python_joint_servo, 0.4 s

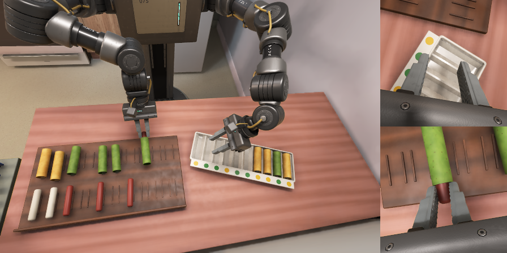R joints 114 16 -116 110 -65 -15 2, 591 -130 72, 50 0 -87, -1 -100 0, 17. L joints 108 13 -128 52 -34 59 -115, 698 107 123, -3 -57 -82, -100 6 0, 41. Torso joints 654. Base. Camera 932 -93 725, -46 19 -87, 21 97 10
right.servo_j([1.984, 0.283, -2.030, 1.912, -1.141, -0.260, 0.036])
right.gripper.move(0.017)
left.servo_j([1.891, 0.219, -2.242, 0.907, -0.594, 1.024, -2.014])
left.gripper.move(0.041)
torso.move(0.654)
base.move(0.000, 0.000, 0.000)

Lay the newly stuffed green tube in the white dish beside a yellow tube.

right.servo_j([1.969, 0.334, -2.010, 1.778, -0.905, -0.135, -0.581])
right.gripper.move(0.015)
left.servo_j([1.888, 0.161, -2.288, 0.846, -0.561, 1.121, -2.065])
